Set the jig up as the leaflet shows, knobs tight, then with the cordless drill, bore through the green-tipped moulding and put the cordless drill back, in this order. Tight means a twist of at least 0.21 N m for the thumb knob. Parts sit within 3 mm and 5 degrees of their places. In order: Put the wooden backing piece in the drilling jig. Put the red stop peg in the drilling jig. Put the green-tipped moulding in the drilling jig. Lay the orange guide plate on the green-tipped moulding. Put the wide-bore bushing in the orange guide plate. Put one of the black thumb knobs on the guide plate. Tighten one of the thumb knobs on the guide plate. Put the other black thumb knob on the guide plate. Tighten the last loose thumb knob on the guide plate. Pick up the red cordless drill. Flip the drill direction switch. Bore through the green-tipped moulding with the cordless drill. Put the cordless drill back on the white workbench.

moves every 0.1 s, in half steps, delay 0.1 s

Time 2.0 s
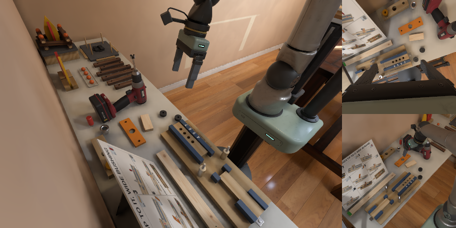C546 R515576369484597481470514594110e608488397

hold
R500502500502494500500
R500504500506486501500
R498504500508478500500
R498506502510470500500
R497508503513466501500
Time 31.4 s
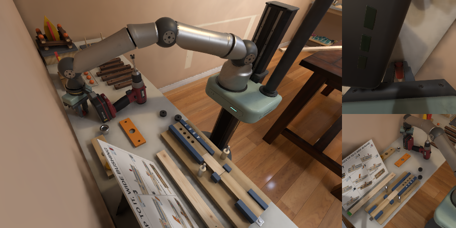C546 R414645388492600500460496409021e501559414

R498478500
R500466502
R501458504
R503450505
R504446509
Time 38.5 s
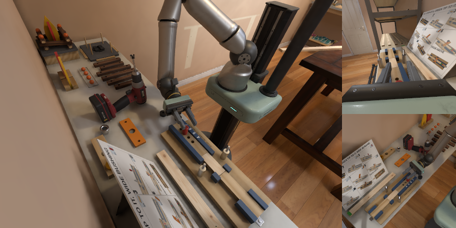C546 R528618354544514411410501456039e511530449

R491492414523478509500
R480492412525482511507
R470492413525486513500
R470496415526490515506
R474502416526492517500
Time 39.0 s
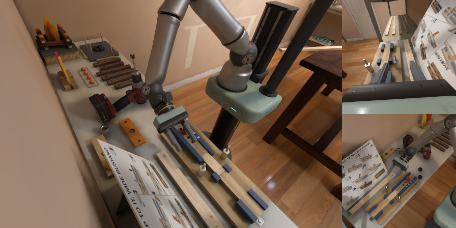C546 R524616330556538427420505441060e517523425

R487518417527494518500
R504538421525498521500
R523552431521502522500
R536562442517504519500
R539560456510504516500
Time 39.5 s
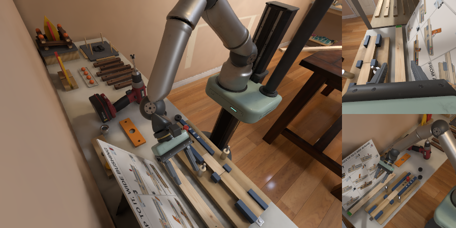C546 R525625308549563440421504439060e524524403

R532546468505504513500
R520526481502504508500
hold
hold
hold
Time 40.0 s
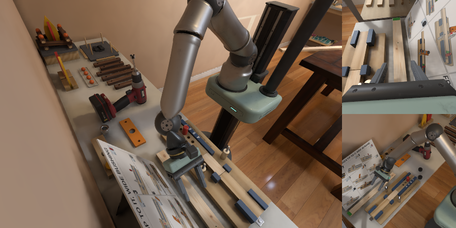C546 R531633302542569441419500441060e527527395

R500500500
hold
hold
R502500500
hold
R500500498
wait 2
R505514495500500500495
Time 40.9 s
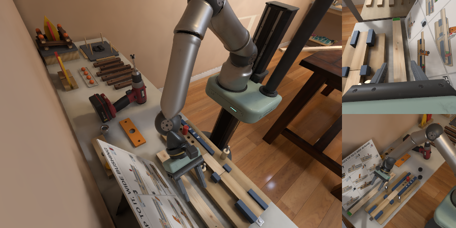C546 R531633302542569441419500441060e527527394

R508528490500502500491
R509534488
R506532490500500502500
R503528495
R502522500
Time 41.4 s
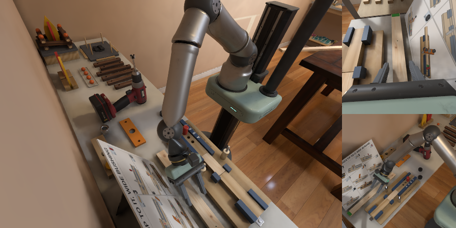C546 R533640300542569441419500442051e525531392

R500512500
hold
hold
R500500500500500500460
R500500500500500500460
